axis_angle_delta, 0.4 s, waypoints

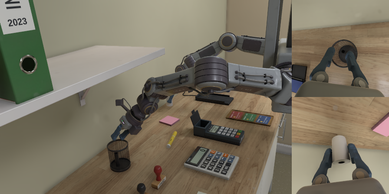R 596 -171 67, 38 18 -91, -43 90 0, 34. L 574 375 135, 64 19 -74, -24 -87 -43, 26. Base. Camera 76 1038 603, 45 -81 -36, -89 -46 -8

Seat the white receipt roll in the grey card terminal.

right position: -6.3 2.9 7.3; rotation: 0.50 -0.53 0.68 16.2; gripper: 2.8
left position: -11.3 -6.9 3.3; rotation: 0.24 0.41 -0.88 22.0; gripper: 6.6
base: 0.0 0.0 0.0
